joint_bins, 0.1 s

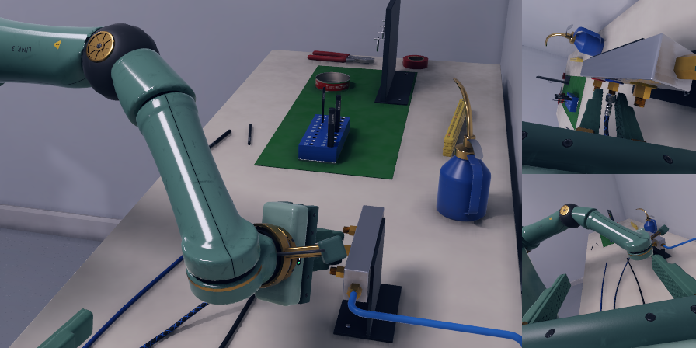R joints 27 38 20 117 -90 100 -66, 433 -249 238, 20 98 -7, 97 -21 -11, 110. L joints 111 -14 -137 57 -149 120 9, 650 117 89, 47 80 -37, -4 -40 -92, 18. Torso joints 249. Camera 701 -674 568, -16 89 -43, 99 17 -1

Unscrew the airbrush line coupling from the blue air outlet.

128 128 128 127 128 128 128 255 130 141 143 138 131 119 137 0 128
